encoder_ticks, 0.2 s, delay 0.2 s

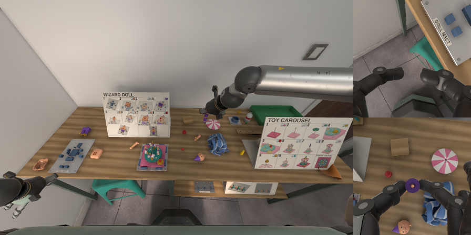R joints 112 45 -109 119 -63 -19 -118, 593 -165 241, 55 10 -83, 17 -98 0, 14, tips 0 -16 144, 23 78 145, 0 16 146, -23 77 145. L joints 103 122 -119 127 -62 -39 -129, 275 598 72, 26 36 -89, 82 -58 1, 20, tips 0 20 129, 23 -103 129, 0 -18 130, -23 -103 129. Torso joints 748. Base. Head 0 46. Camera 134 1 676, 69 0 -72, 0 -100 0
3321,2555,803,3407,1328,1831,709,14,0,-16,144,23,78,145,0,16,146,-23,77,145,3217,3441,689,3492,1347,1609,581,20,0,20,129,23,-103,129,0,-18,130,-23,-103,129,748,0,0,2048,2048,2571

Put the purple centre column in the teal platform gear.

3316,2442,823,3429,1343,1837,746,0,0,-9,142,23,77,146,0,5,142,-23,78,145,3218,3441,685,3491,1352,1608,578,21,0,21,129,23,-102,130,0,-18,130,-23,-103,129,750,0,0,2048,2048,2571
